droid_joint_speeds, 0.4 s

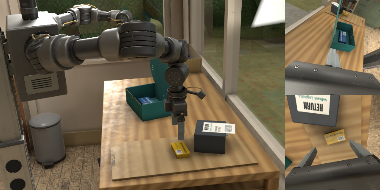R joints 113 54 -128 108 -67 7 -25, 475 -414 100, 0 1 -100, -23 -97 0, 107. L joints 91 49 -98 80 -45 46 48, 595 243 183, 1 -82 -57, -100 -1 0, 0. Torso joints 788. Base. Camera 5 -1458 697, 29 88 -37, 94 -33 -6

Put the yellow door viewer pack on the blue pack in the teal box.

[-0.12, 0.06, 0.08, -0.05, -0.02, -0.07, -0.18, 0.03, 0.00, 0.01, 0.01, 0.03, 0.00, -0.02, 0.01, 1.00, 0.001, 0.000, 0.000, 0.000]
